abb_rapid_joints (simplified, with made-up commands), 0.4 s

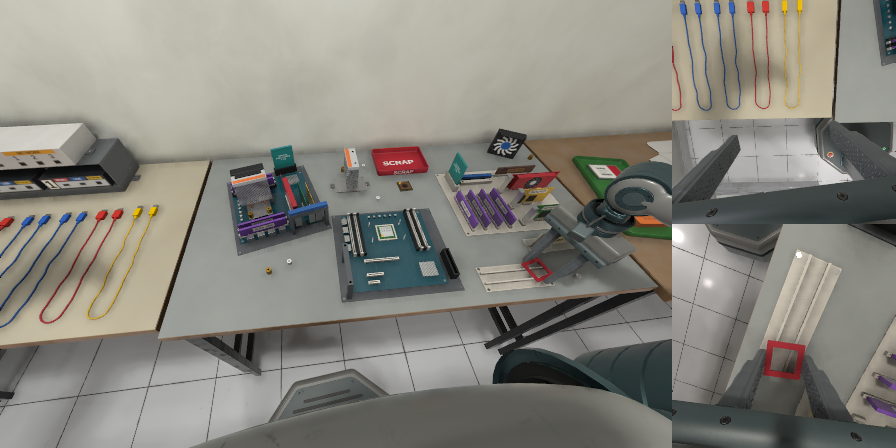R joints 95 104 -108 127 -99 81 -73, 315 -554 24, 0 0 -100, 99 13 0, 52. L joints -3 116 14 114 -62 89 -151, 426 491 307, 0 0 -100, 3 -100 0, 128. Torso joints 627. Base. Head -12 52. Camera 126 -15 565, 61 -12 -79, -20 -98 0
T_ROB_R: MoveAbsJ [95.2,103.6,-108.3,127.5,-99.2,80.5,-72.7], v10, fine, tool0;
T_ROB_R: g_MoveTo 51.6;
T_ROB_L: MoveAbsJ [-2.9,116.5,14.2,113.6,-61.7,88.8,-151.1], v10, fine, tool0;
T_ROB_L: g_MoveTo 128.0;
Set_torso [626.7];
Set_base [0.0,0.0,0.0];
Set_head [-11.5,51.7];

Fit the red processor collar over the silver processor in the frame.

T_ROB_R: MoveAbsJ [96.2,96.7,-103.3,131.7,-95.3,85.4,-59.3], v150, fine, tool0;
T_ROB_R: g_MoveTo 40.8;
T_ROB_L: MoveAbsJ [-3.1,116.5,14.3,113.5,-61.7,88.7,-151.2], v10, fine, tool0;
